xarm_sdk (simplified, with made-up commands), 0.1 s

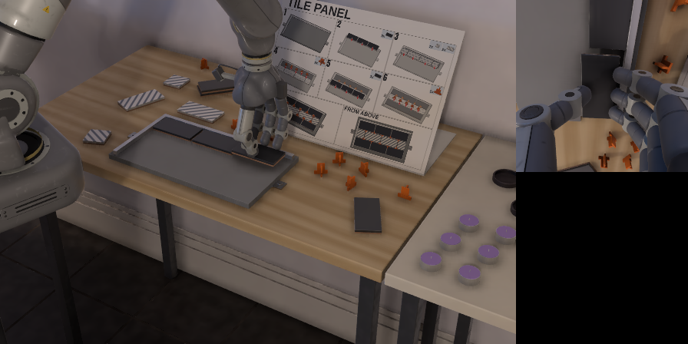R 572 -14 56, 0 0 -100, 93 37 0, 26, tips 0 -27 176, 30 22 178, 0 22 178, -30 22 178. Base. Camera -239 -1129 906, 49 67 -56, 80 -60 -2
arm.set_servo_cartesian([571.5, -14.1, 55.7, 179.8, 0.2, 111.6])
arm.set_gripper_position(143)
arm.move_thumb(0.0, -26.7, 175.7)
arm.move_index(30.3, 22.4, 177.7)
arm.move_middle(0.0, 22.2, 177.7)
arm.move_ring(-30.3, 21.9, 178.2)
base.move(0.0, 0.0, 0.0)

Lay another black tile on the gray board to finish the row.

arm.set_servo_cartesian([570.7, -14.3, 52.6, 179.8, 0.1, 111.6])
arm.set_gripper_position(58)
arm.move_thumb(0.0, -16.4, 172.2)
arm.move_index(30.3, 18.5, 176.3)
arm.move_middle(0.0, 18.3, 176.3)
arm.move_ring(-30.3, 16.2, 176.4)
base.move(0.2, 0.0, 0.0)
